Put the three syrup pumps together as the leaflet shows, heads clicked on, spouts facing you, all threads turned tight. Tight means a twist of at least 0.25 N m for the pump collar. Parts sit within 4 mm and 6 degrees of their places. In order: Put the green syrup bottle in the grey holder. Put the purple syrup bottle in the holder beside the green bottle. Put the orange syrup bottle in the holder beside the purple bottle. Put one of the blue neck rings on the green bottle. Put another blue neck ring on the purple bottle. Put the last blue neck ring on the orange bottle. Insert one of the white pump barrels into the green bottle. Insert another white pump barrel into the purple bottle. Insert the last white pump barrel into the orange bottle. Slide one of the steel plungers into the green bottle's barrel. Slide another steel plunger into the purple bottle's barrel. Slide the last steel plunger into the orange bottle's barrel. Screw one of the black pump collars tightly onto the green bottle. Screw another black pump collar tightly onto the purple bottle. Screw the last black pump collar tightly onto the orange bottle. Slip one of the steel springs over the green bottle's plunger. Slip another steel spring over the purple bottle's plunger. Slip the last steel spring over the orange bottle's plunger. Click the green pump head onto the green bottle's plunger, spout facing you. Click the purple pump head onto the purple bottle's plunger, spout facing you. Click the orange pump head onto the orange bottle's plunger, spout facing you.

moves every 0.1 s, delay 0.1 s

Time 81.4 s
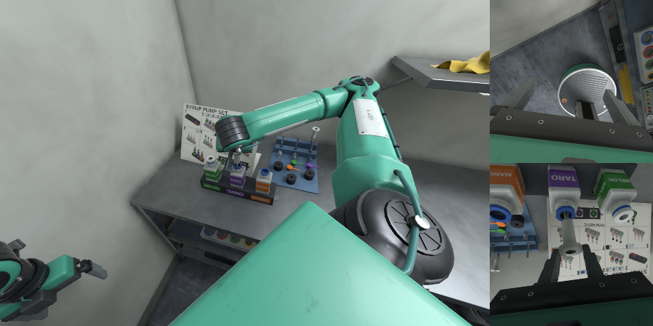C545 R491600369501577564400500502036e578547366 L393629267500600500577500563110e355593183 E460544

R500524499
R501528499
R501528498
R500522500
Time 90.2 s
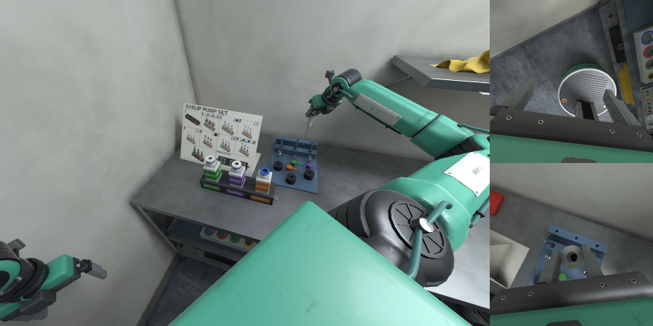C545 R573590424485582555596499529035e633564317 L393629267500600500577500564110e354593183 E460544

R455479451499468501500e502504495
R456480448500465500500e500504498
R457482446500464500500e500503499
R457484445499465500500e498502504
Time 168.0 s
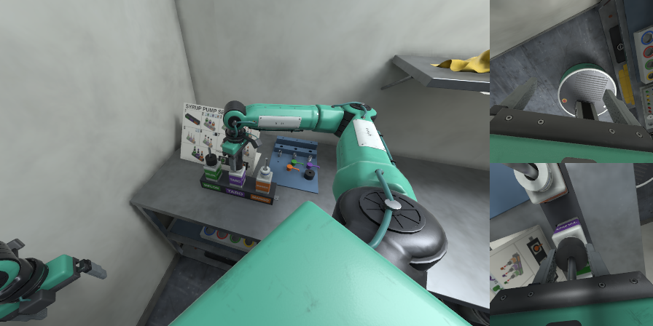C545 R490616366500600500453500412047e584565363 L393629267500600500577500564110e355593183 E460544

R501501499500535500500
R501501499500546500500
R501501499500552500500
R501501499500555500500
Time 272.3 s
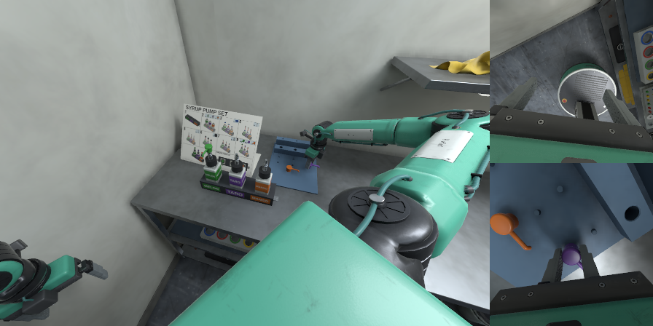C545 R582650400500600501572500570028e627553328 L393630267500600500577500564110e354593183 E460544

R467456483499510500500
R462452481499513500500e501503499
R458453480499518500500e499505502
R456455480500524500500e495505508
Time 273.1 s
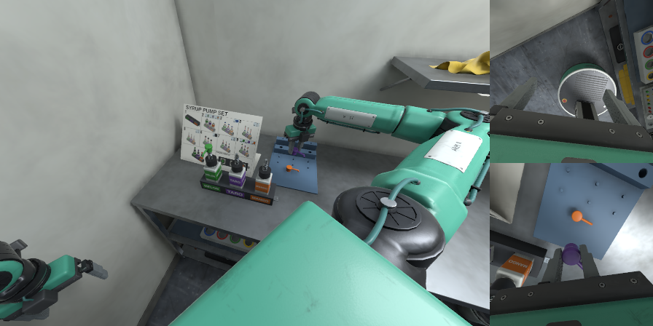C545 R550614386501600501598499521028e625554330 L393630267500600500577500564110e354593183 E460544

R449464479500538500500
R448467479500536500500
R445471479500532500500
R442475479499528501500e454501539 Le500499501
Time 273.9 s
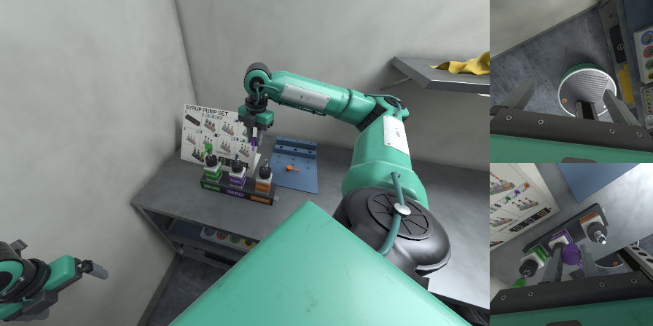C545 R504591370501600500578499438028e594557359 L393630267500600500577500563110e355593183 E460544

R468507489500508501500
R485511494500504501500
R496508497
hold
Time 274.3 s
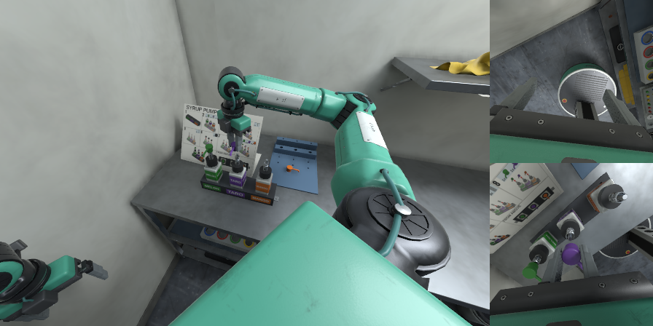C545 R489593365501600500570499428028e581558365 L393630266500600500577500563110e355593183 E460544

hold
hold
hold
hold
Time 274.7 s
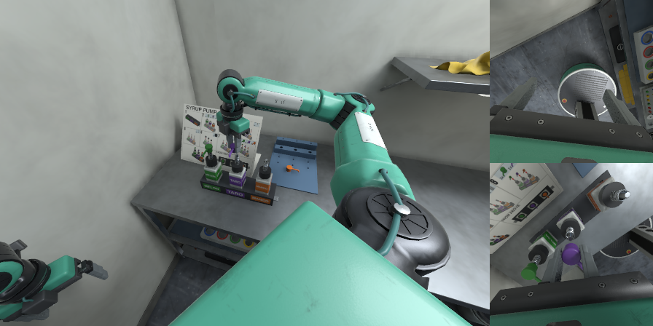C545 R489594365501600500570500428028e580559365 L393630267500600500577500564110e355593183 E460544

R502500499
hold
hold
hold
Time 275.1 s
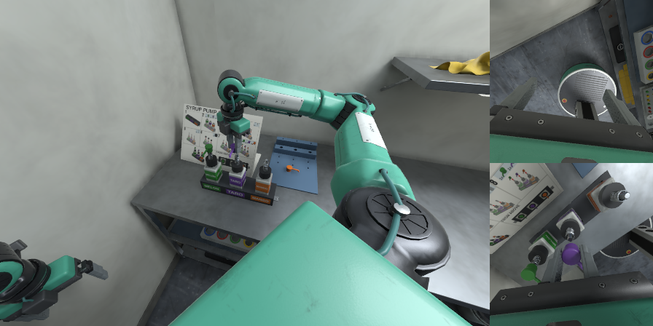C545 R489594365501600500570500428028e580559365 L393630267500600500577500564110e355593183 E460544

R503502501
R505506503
R505509504
R504509504
R503508502
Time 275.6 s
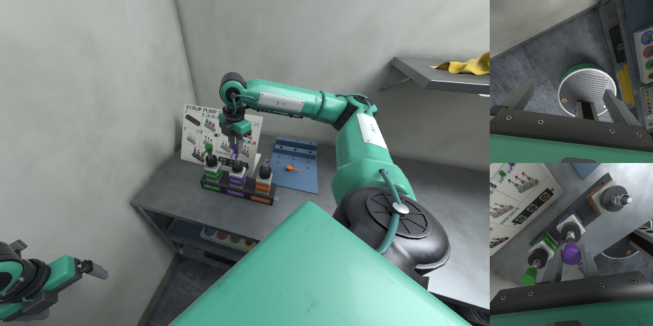C545 R490597366501600500570500428028e582560365 L393630267500600500577500564110e355593183 E460544

R501507500
R501507499
R501508499
R501506499
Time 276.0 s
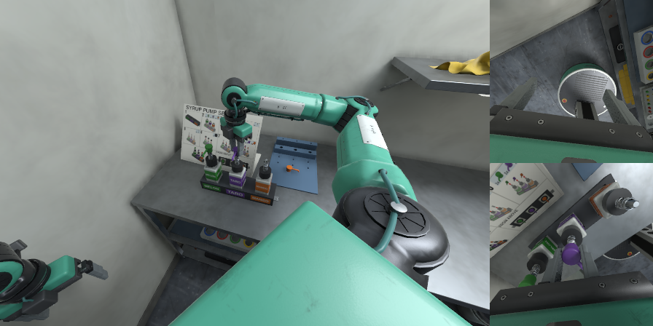C545 R491600367500600500570500428028e583561364 L393630267500600500577500564110e355593183 E460544

hold
hold
R501507499
R501510500
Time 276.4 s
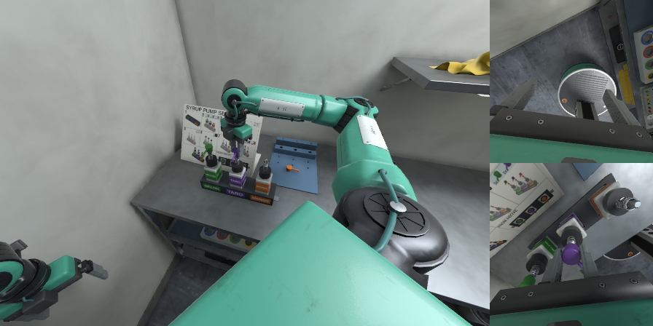C545 R491601367500600500570500428028e583561364 L393630267500600501577500564110e355593183 E460544

R501513500
R502515500
R502513500
hold
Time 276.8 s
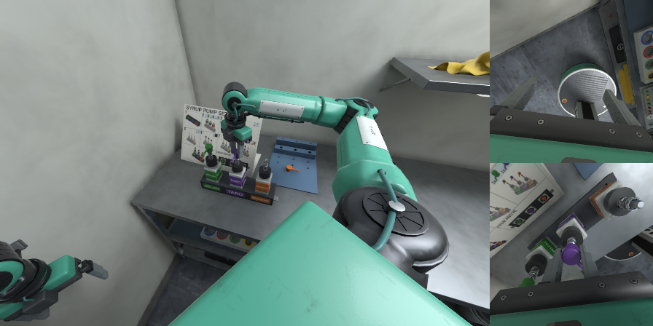C544 R491602368500600501570500428028e583562365 L393630267500600501577500564110e355593184 E460544

hold
R501508500
R501504499
R501501499
R501499499500500500517
R501498498
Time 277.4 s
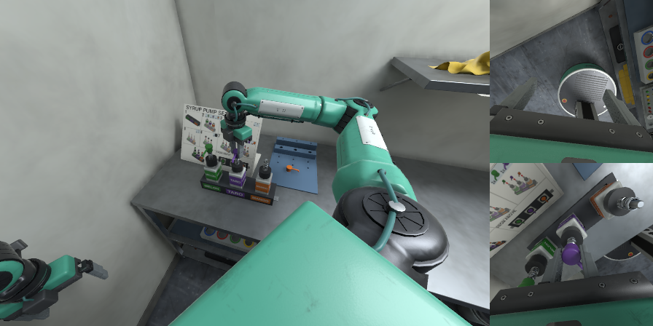C545 R491602367501600500570500428028e583562364 L393630267500600500577500564110e355593183 E460544

hold
hold
R500497499
R500489499
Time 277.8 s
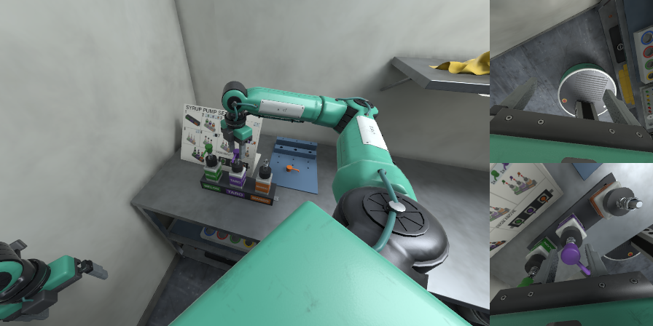C545 R491602367500600500570500428045e583562364 L393630267500600500577500563110e355593183 E460544

R502481500500499500500
R509481503500497500500
R518487508500494500500
R533499516500489500500
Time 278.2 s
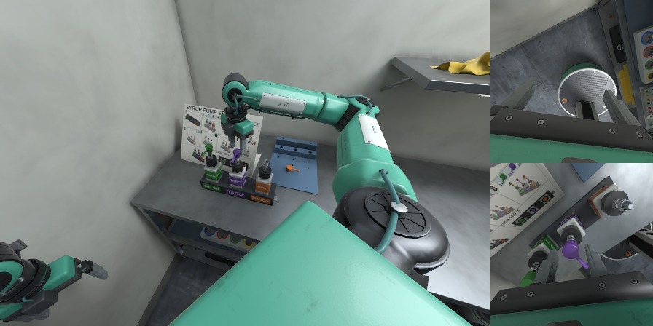C545 R492596368500600500571500430045e584560364 L393630267500600500577500564110e355593183 E460544

R546510522500484500500
R551522524500479500500
R551531523500475500500
R548537521500472500500
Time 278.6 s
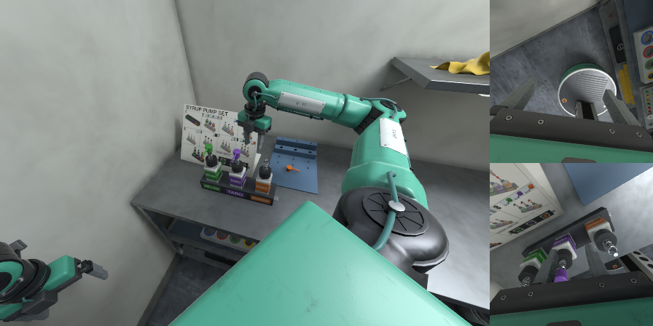C545 R509600376500600500585500447045e599560355 L393630267500600501577500564110e355593183 E460544

R545540518501470500500
R544542517501469500500
R543543517501468500500
R543544517501467500500
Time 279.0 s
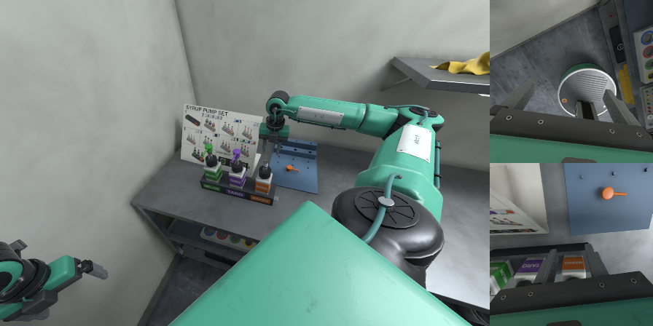C545 R528617385500600500599500487045e613559344 L393630267500600500577500564110e355593183 E460544

R542544516501466500500
R540543515501466500500
R538541515501467499500
R530531512501474499500
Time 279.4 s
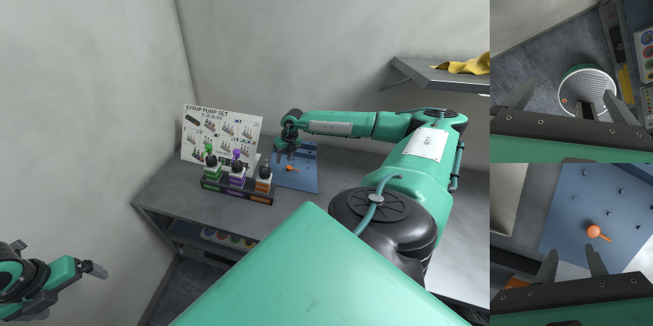C545 R546637392500600500594500535045e619557338 L393630267500600500577500564110e354593183 E460544

R520520507500482500500
R510510503500490500500
hold
hold
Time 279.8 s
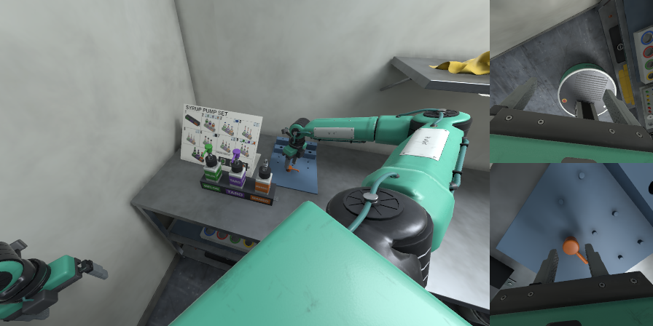C545 R556647396500600500580500561045e620557337 L393630267500600500577500564110e354593183 E460544

hold
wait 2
R499498498
hold
hold
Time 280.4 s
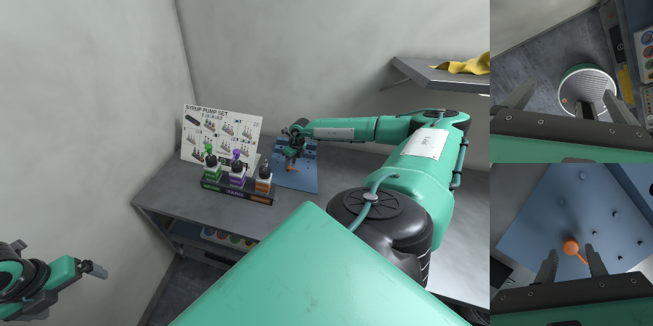C545 R556647396500600500579500561045e620557337 L393630267500600500577500564110e354593183 E460544

hold
R500509499
R500518499
R500518499
R500511499
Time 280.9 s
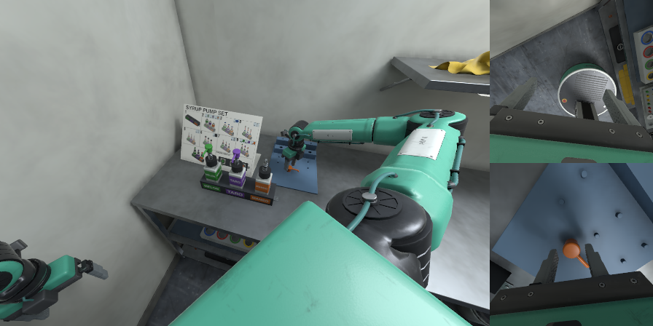C545 R556651396500600500579500561045e619558338 L393630267500600500577500564110e354593183 E460544

R500504499
hold
hold
R499499498500501500473
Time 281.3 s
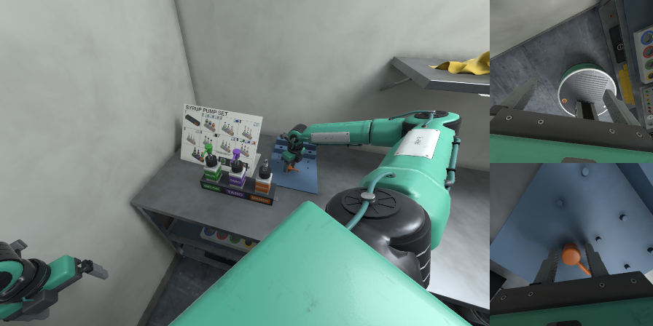C545 R556654396500600500579500561045e618559339 L393630267500600500577500564110e354593183 E460544

hold
R500499499
hold
hold
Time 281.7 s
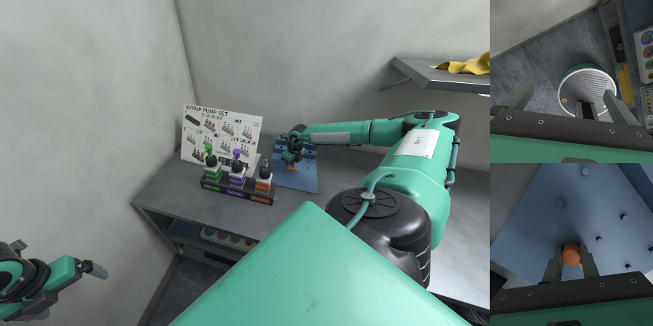C545 R556654396501600500580500560028e618559339 L393630267500600500577500564110e355593183 E460544

hold
R499488498
R498476497500501500500
R493462493500506501500
R487452488500512500500
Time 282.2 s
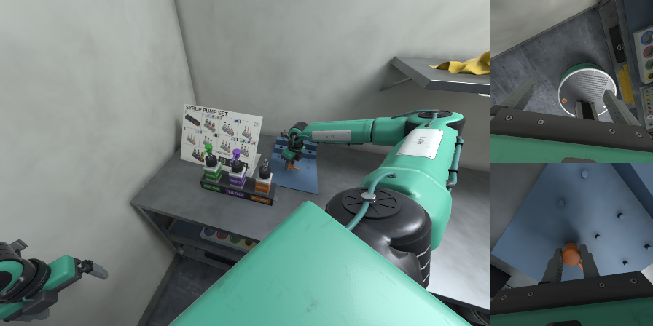C545 R555650396500600500580500560028e619558338 L393630267500600500577500564110e354593183 E460544

R481447483500518500500
R477448479500522500500
R474449476500527500500
R473451473499530500500
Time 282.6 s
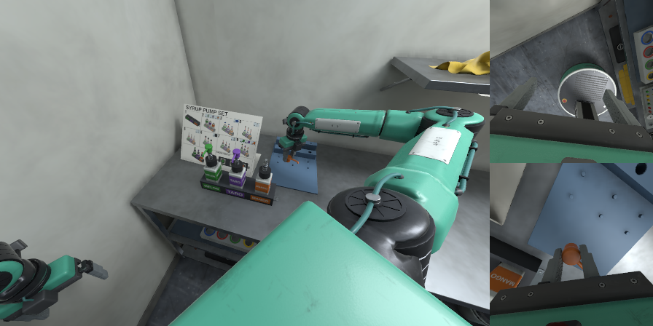C545 R548629390500600501592500538028e622555335 L393630267500600500577500564110e354593183 E460544

R472453471499533500500
R471455469499535500500
R470457467499537500500
R469458466499537500500
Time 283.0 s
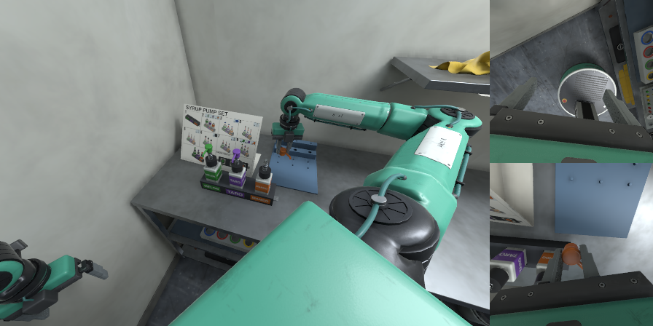C545 R536609378500600500600500492028e620555337 L393630267500600500577500564110e354593183 E460544

R468462465499535500500e479503522 Le500500501
R467467465500534500500
R470476468500529500500
R476490473499522500500
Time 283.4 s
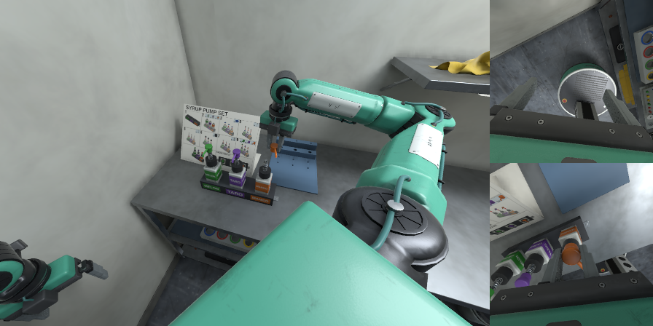C545 R523593365500600501583500444028e612557345 L393630267500600500577500564110e354593183 E460544

R486504483499513500500
R494511492500506500500
R499509497
hold
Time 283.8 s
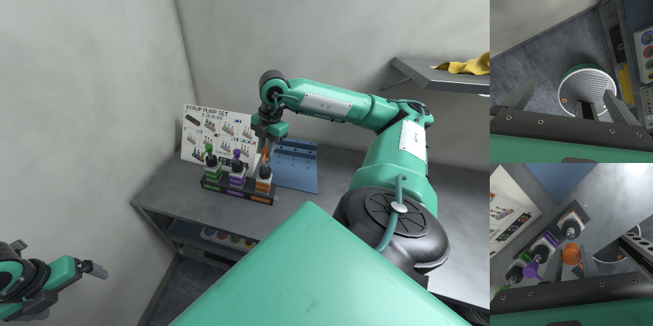C545 R516593357501600500569500427028e607557350 L393630267500600500577500563110e355593183 E460544

hold
hold
R500499499
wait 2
R501500499
hold
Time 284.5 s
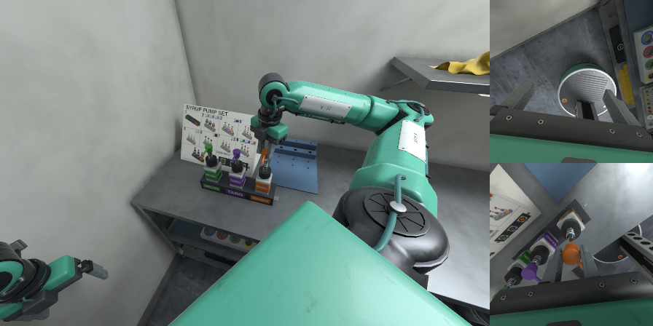C545 R516594357501600500569500427028e607558350 L393630267500600500577500564110e355593183 E460544

hold
hold
R502503500
R504507501500499500500
R504509502
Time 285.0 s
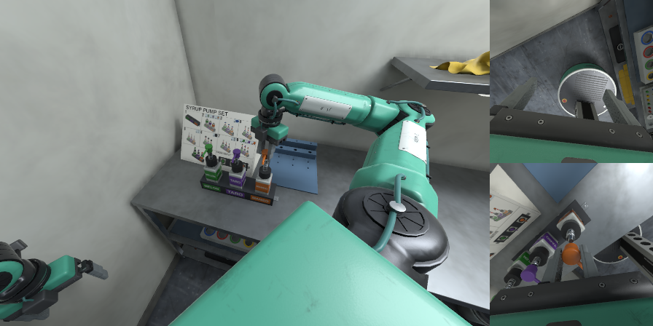C545 R517595358501600500569500427028e608558349 L393630267500600500577500564110e355593183 E460544

R504509502500499499500
R503508501
R501507500
R500507499
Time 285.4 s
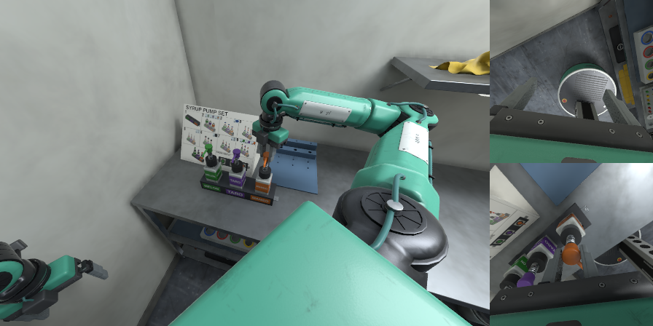C545 R518599359502600500570499428028e609558348 L393630267500600500577500564110e355593183 E460544

R500507498
R501506498
hold
R501503499500500500500
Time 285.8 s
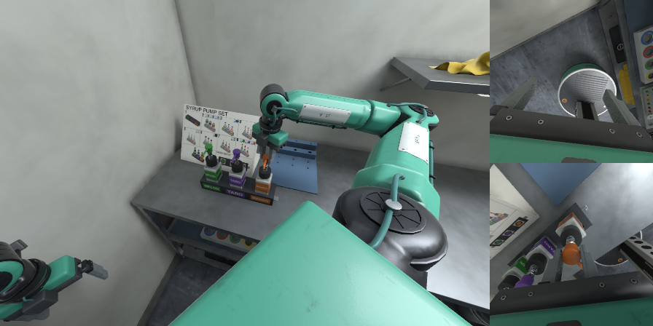C544 R518601359501600500570499428028e609558348 L393630267500600501577500564110e355593183 E460544

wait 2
R501506500
R501510500
R501512500
R501513500
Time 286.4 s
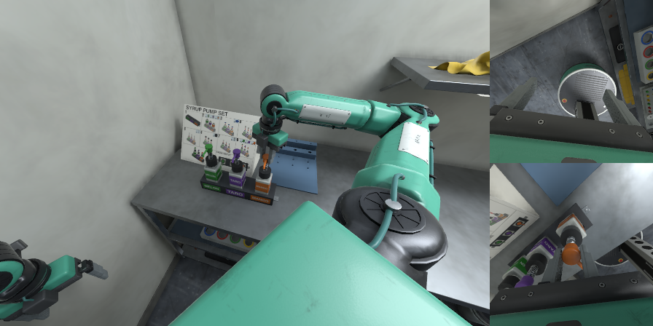C544 R518601359501600501570500428028e610559348 L393630267500600501577500564110e355593184 E460544

R501511500
hold
hold
R501507499
R501504499
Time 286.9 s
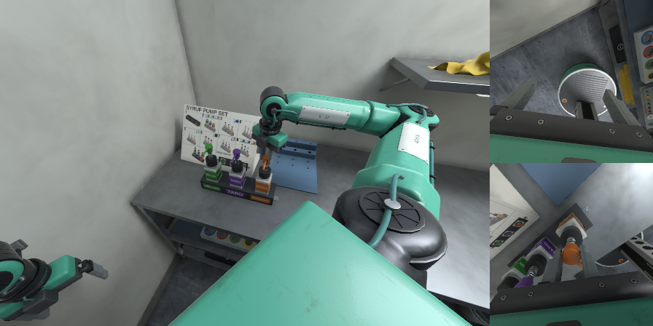C544 R518602360501600501570500428028e610559349 L393630267500600501577500564110e355593184 E460544

R500501499
R500499499500500500517
hold
hold
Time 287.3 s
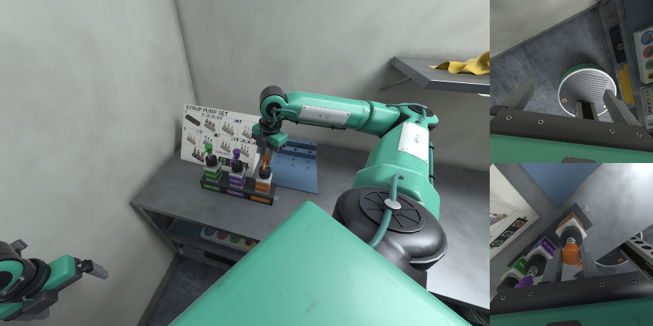C545 R518602359502600500570499428028e609559348 L393630267500600500577500563110e355593183 E460544

R501498498
R501496498
R500488499
R501479499
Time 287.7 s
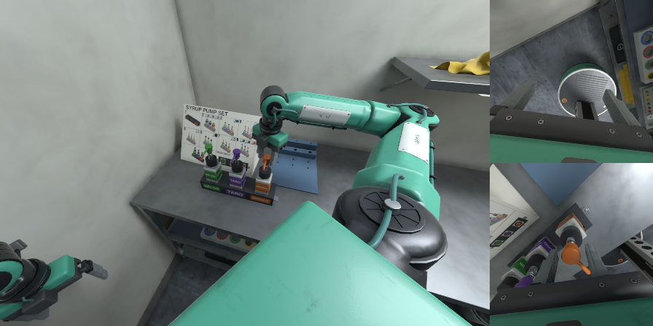C545 R518602359501600500570499428045e610559348 L393630267500600500577500563110e355593183 E460544

R508471501
R517466503500500500534
R532460505
R544456505500500501540
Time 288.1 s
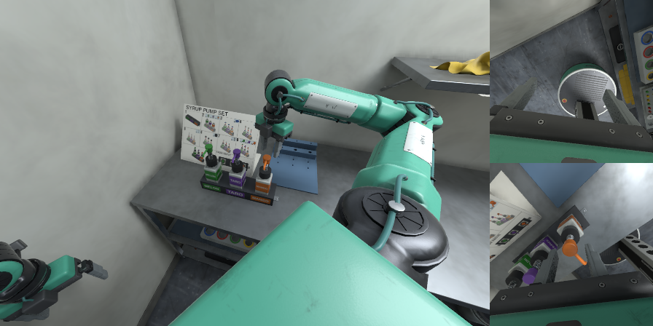C545 R522591360501600501570499428046e611557346 L393630267500600500577500564110e355593183 E460544

R553459504500500501540
R554466502500500500524
R544474502
R530483501499500500500
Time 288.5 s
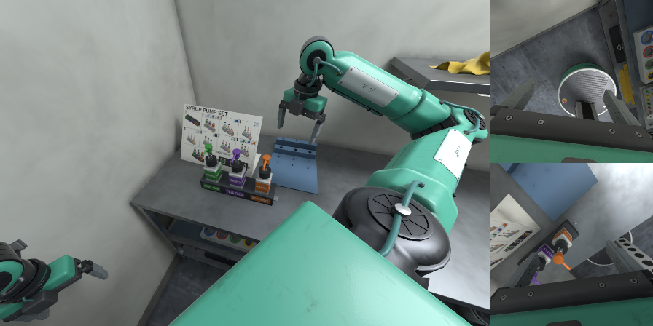C545 R542574362500600500570500428110e623554333 L393630267500600500577500564110e354593183 E460544

R515491501
hold
hold
hold
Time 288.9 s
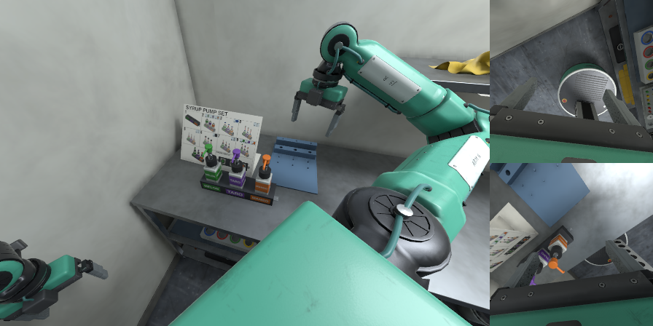C545 R550569363500600499570500428110e627554328 L393630267500600500577500564110e354593183 E460544

hold
hold
R500499498
hold
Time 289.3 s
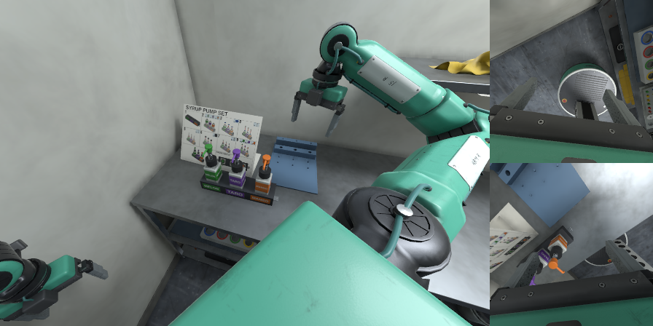C545 R550569363500600499570500428110e627554328 L393630267500600500577500563110e354593183 E460544

R500499498
hold
hold
hold
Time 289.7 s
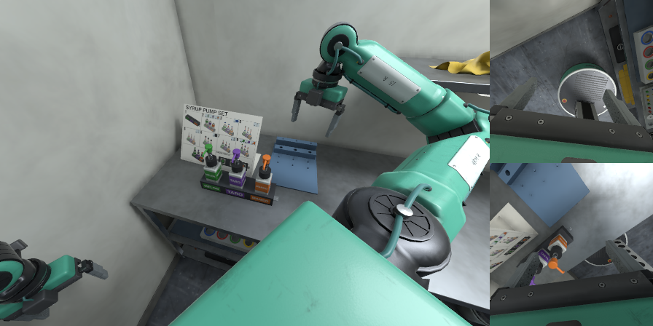C545 R550569363500600499570500428110e627554328 L393630267500600500577500564110e354593183 E460544

done
